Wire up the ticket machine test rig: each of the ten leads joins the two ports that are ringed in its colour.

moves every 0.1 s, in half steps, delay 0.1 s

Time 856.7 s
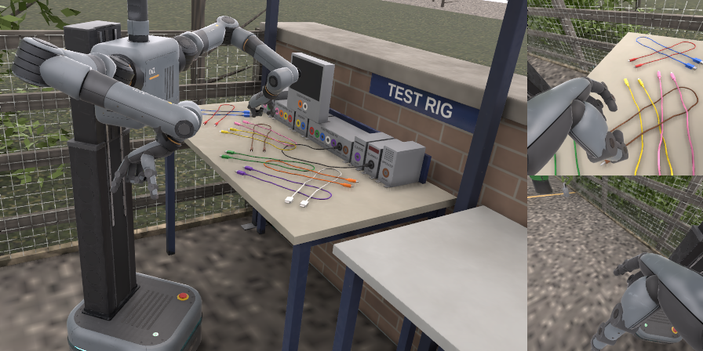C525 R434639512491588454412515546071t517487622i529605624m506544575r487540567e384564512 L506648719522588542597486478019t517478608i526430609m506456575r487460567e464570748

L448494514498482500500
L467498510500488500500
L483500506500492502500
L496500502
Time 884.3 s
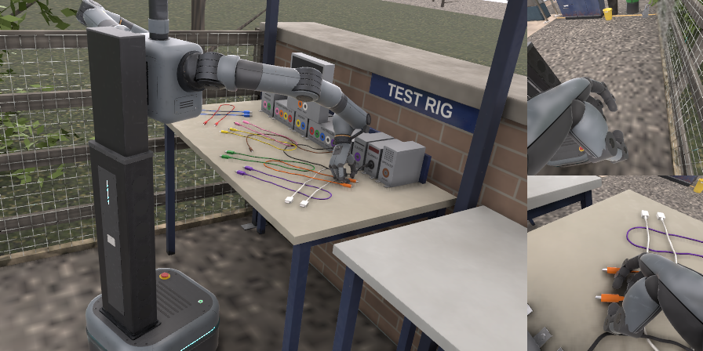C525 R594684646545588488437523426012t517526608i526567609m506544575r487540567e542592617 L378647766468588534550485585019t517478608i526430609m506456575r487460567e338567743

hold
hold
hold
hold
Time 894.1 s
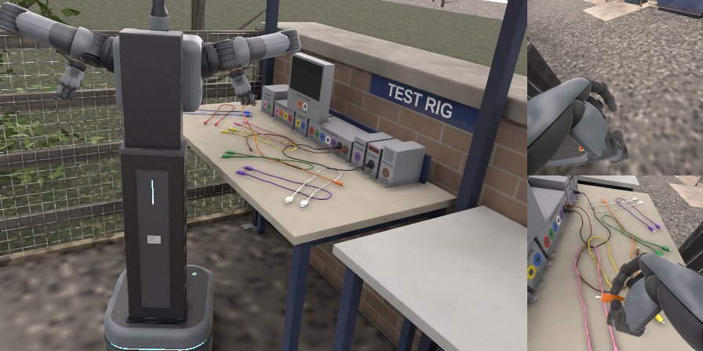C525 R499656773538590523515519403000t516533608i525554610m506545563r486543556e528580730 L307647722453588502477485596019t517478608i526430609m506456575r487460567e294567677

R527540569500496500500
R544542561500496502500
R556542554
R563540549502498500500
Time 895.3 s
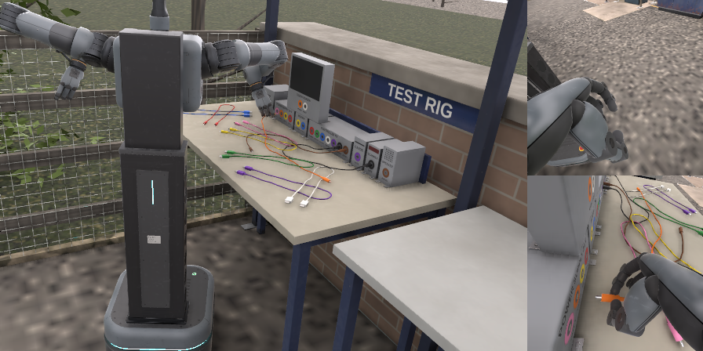C525 R523675799536590524518518403000t516533608i525554610m506545563r486543556e520591739 L307647722453588502477485596019t517478608i526430609m506456575r487460567e294567677

hold
R502500500
R508502503
R513504507
R515504510500500498500
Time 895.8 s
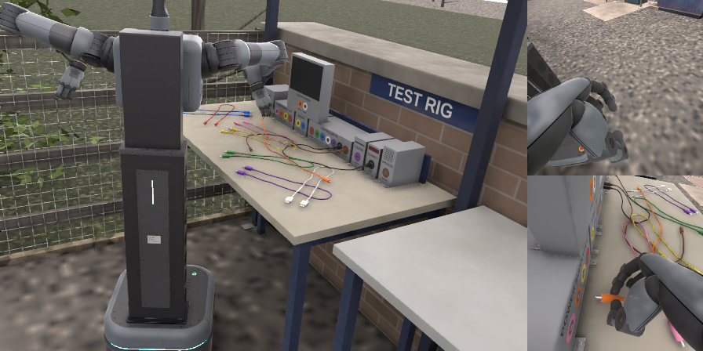C525 R524675799536590524518518403000t516533608i525554610m506545563r486543556e519592739 L307647722453588502477485596019t517478608i526430609m506456575r487460567e294567677

R515504508
R513502505
R513502505t503512494i499489493
R511502505
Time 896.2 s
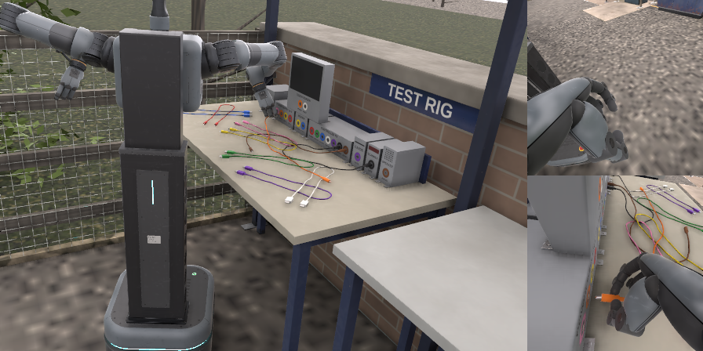C525 R528676801537590524518518403000t516533608i525554610m506545563r486543556e518593739 L307647722453588502477485596019t517478608i526430609m506456575r487460567e294567677

R508504503
R506506503
R506504501
R504502500
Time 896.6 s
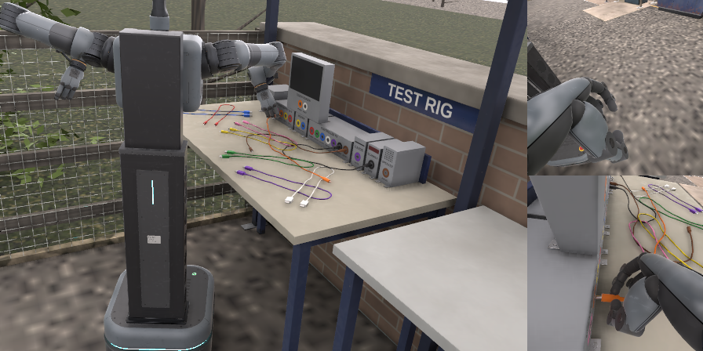C525 R529677802537590524518518403000t516533608i525554610m506545563r486543556e518593740 L307647722453588502477485596019t517478608i526430609m506456575r487460567e294567677

R504500502
R504496502
R502492502
R502492504
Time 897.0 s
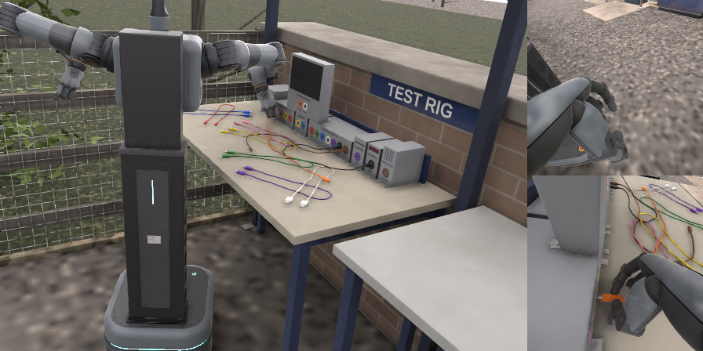C525 R530677802537590524518518403000t515534608i525554610m506545563r486543556e518593740 L307647722453588502476485596019t517478608i526430609m506456575r487460567e294567677

R502492504
R504496502
R504500498
R504504498
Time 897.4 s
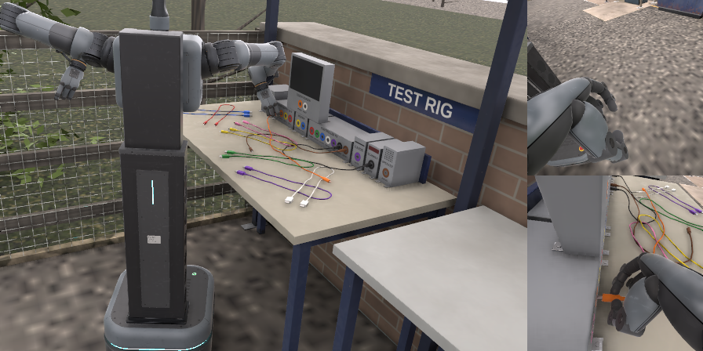C525 R530676802537590524518518403000t515534607i525554610m506545563r486543556e518593740 L307647722453588502476485596019t517478608i526430609m506456575r487460567e294567677

R504506500
R504506502
R502502504
hold
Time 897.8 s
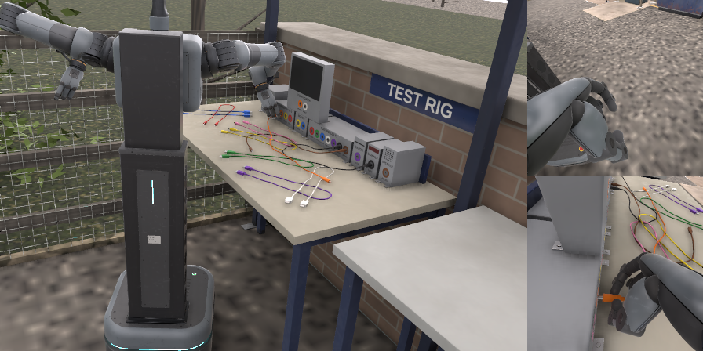C525 R530677803537590524518518403000t515534607i525554610m506545563r486543556e518593740 L307647722453588502476485596019t517478608i526430609m506456575r487460567e294567677

R504498502
hold
R504500500
hold
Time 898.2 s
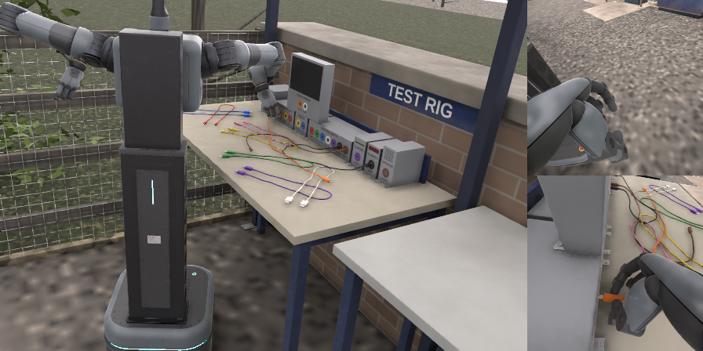C525 R530676803537590524518518403000t515534607i525554610m506545563r486543556e518593740 L307647722453588502477485596019t517478608i526430609m506456575r487460567e294567677

hold
hold
hold
hold
R504496500
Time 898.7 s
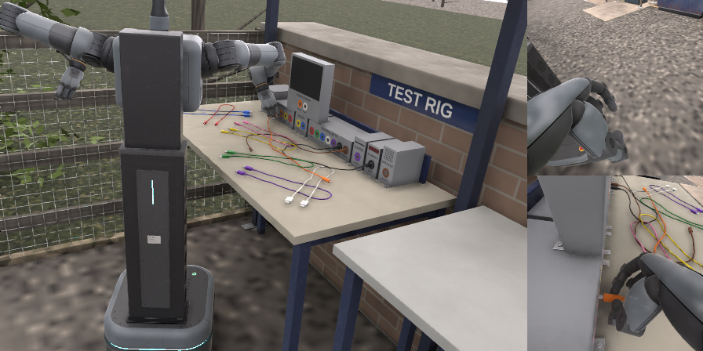C525 R530676803537590524518518403000t515534607i525554610m506545563r486543556e518593740 L307647722453588502477485596019t517478608i526430609m506456575r487460567e294567677

hold
R504496502
R504498504
R503502506
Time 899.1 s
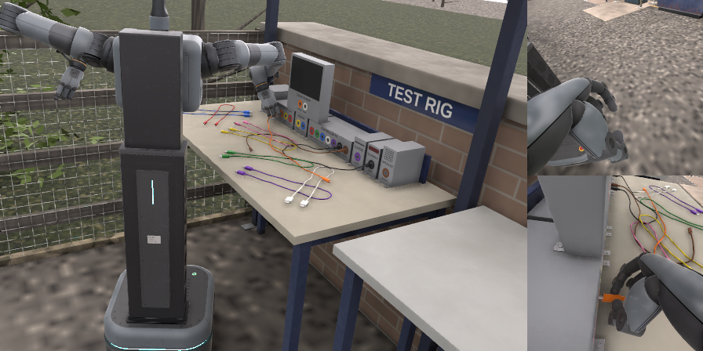C525 R530676803537590524518518403000t515534607i525554610m506545563r486543556e518593740 L307647722453588502476485596019t517478608i526430609m506456575r487460567e294567677

R503508506
R506506503
R508504501
R508500501
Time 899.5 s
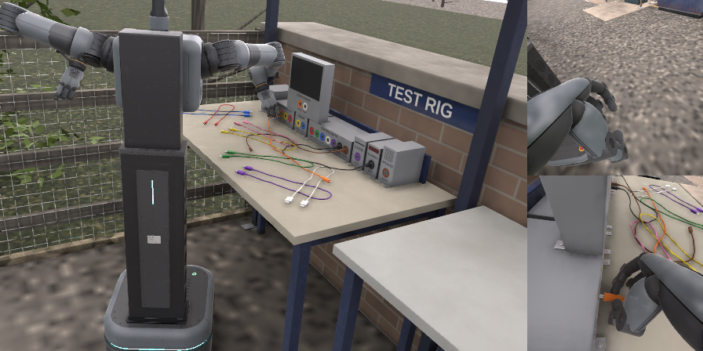C525 R530677803537590524518518403000t515535607i525554610m506545563r486543556e517594740 L307647722453588502477485596019t517478608i526430609m506456575r487460567e294567677

R508498503
hold
Rt505510496
hold
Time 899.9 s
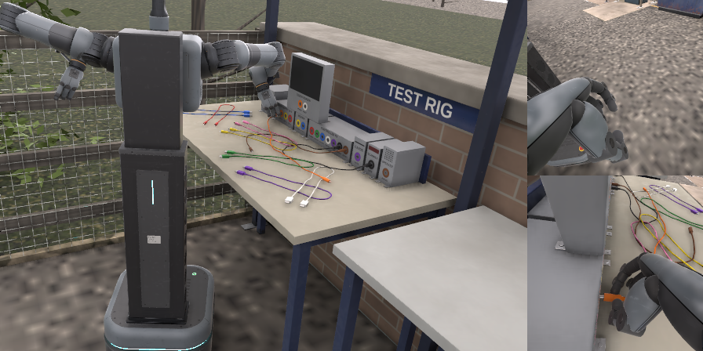C525 R531676803537590524518518403000t515535607i525554610m506545563r486543556e517594740 L307647722453588502476485596019t517478608i526430609m506456575r487460567e294567677

hold
R508496505t505511495i499487492
R508494505500500498500i499487491
R508492505
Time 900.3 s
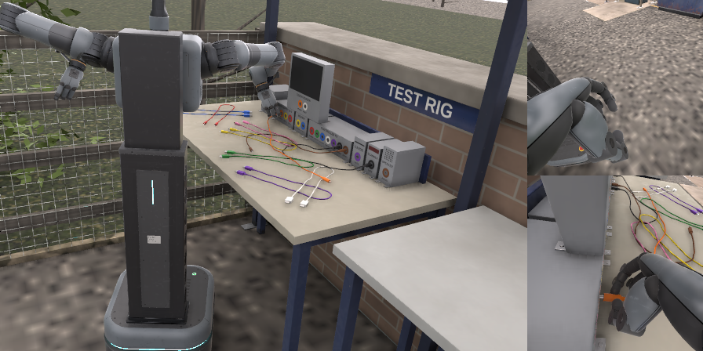C525 R531676803538589524519518403000t515535607i525554610m506545563r486543556e517593740 L307647722453588502476485596019t517478608i526430609m506456575r487460567e294567677

R508494505502502498500t506512495
R507494507
R507496509502500498500t504513494
R507500507
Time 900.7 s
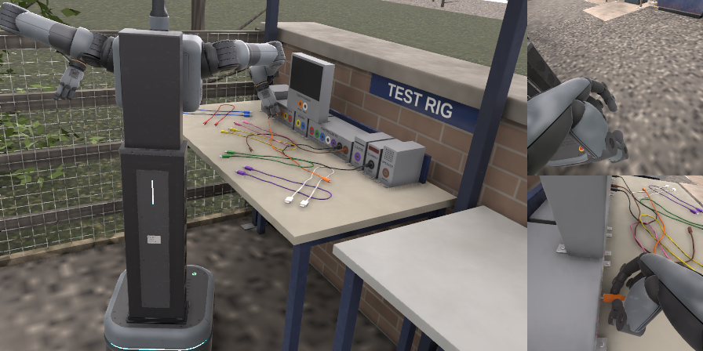C525 R531675803538589524518519403000t515535607i525555610m506545563r486543556e517593740 L307647722453588502476485596019t517478608i526430609m506456575r487460567e294567677

R510502503
R510500501500500498500
R510496501
R508494505502500498500
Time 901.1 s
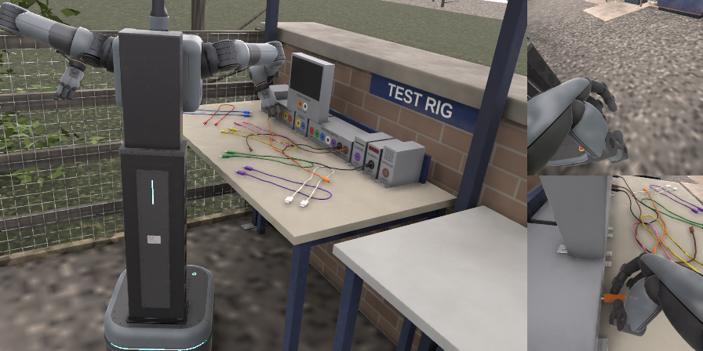C525 R531675803539588525519519404000t513535607i525555610m506545563r486543556e518593740 L307647722453588502476485596019t517478608i526430609m506456575r487460567e294567677

hold
R507498507
R509500507502500498500
R511500507
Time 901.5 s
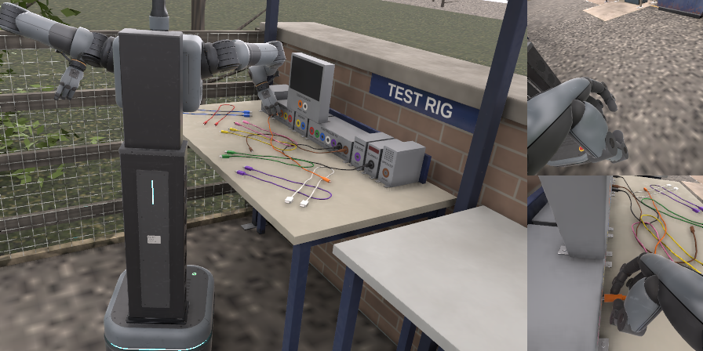C525 R532675803540588526519520404000t513536607i525555610m506545563r486543556e518593740 L307647722453588502476485596019t517478608i526430609m506456575r487460567e294567677

R511500507
R513500509500502498500
R513500509
R513498509502500498500
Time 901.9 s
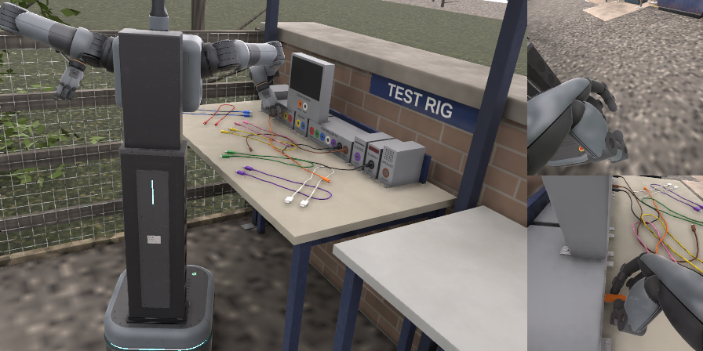C525 R532675804541588526518520404000t513536607i525555610m506545563r486543556e517593740 L307647722453588502476485596019t517478608i526430609m506456575r487460567e294567677

R513498509
R513498507502500498500
hold
hold
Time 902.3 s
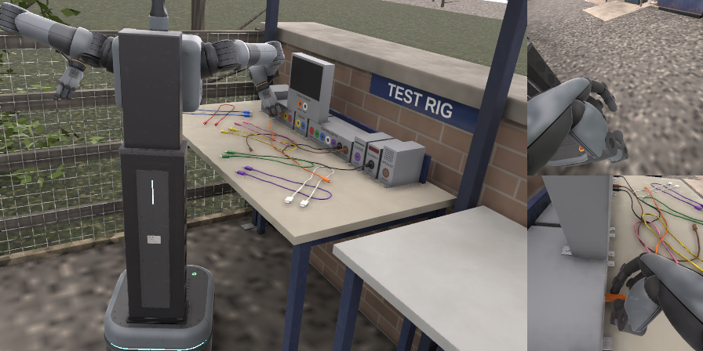C525 R532675804542587526519520404000t513536607i525555610m506545563r486543556e517593740 L307647722453588502476485596019t517478608i526430609m506456575r487460567e294567677

R508500505
R504500502
R500500500
R498500500t506511495i499486491
Rt505507497i499491494m500499502r500499502
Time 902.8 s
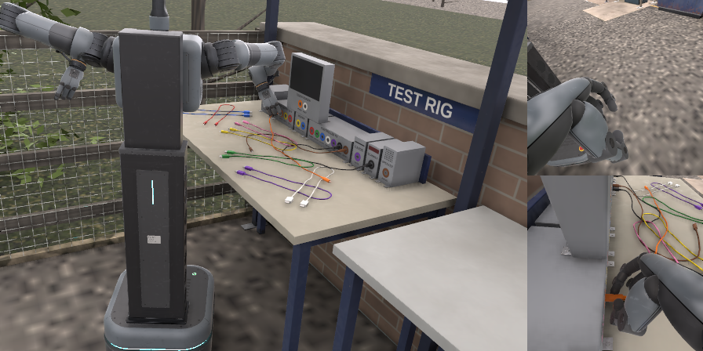C525 R532675804542587527519521404000t513536607i525555610m506545563r486543556e517593740 L307647722453588502477485596019t517478608i526430609m506456575r487460567e294567677

Rt505500499i500500497m500498507r500498506
Rt504495501i501507499m500500508r500499507
Rt504494500i501508499m500501507r500500507
Rm500500506r500499507
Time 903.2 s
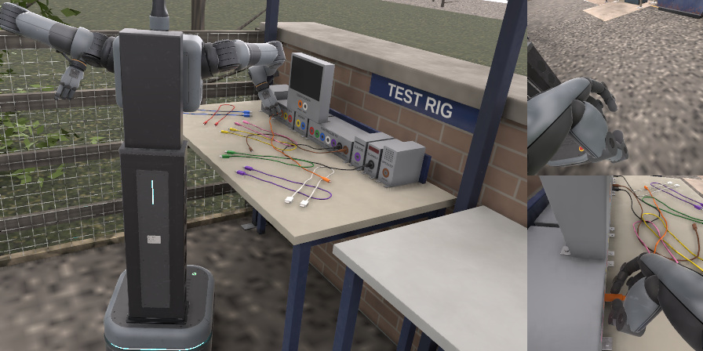C525 R532675804542587527519521404000t516534607i525557608m506544569r487541561e517593740 L307647722453588502477485596019t517478608i526430609m506456575r487460567e294567677

Rt500498500i500502500r500499507
hold
hold
hold
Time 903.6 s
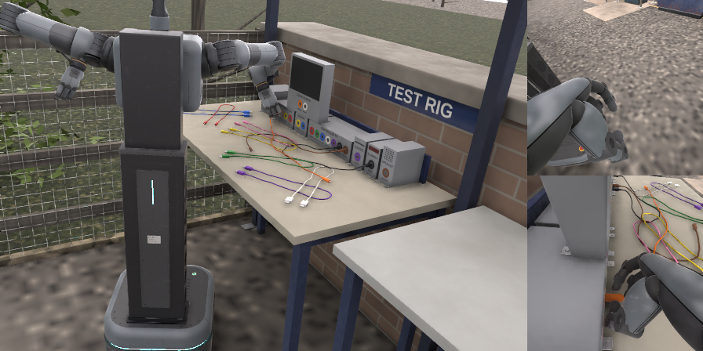C525 R532675804542587527519521404007t517530607i525563609m506544575r487540570e517593740 L307647722453588502477485596019t517478608i526430609m506456575r487460567e294567677

Rr500500499
hold
R498496498r500500498
R495482493
R487464487t500497500i500503500r500500498
R482448462498504500500t500492501i501508501
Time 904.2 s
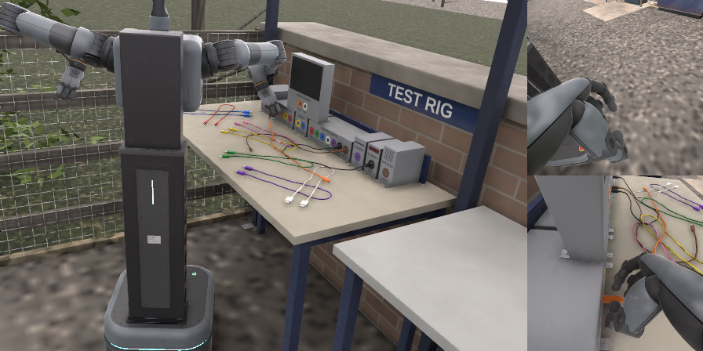C525 R531671803542587527519521404008t517529607i525563609m506544575r487540568e519590739 L307647722453588502476486596019t517478608i526430609m506456575r487460567e294567677

R479440435496510500500i501507500
R481444413498514500500t500495500e548450449
R483452398498514500500
R486460388496514500500
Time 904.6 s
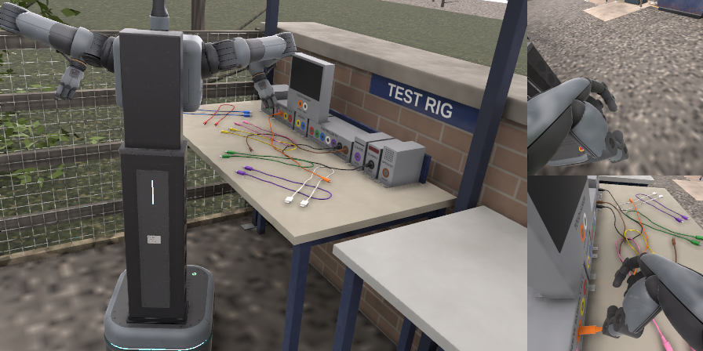C525 R526659785544587523511520403018t517522608i526570609m506544575r487540567e530579728 L307647722453588502476486596019t517478608i526430609m506456575r487460567e294567677

R489466384496516502500
R491470384496516502500
R495472385494516501500
R497476383494516501500
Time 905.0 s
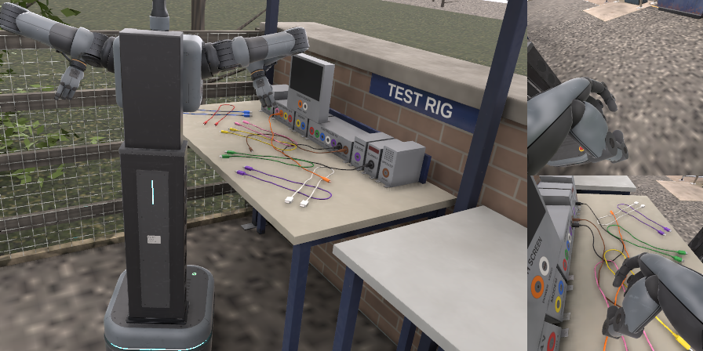C525 R524653763546587517502518402019t517522608i526570609m506544575r487540567e537574715 L307647722453588502476486596019t517478608i526430609m506456575r487460567e294567677

R498478385496516500500
R501482398496516500500
R503486416496514502500
R508490443496512502500
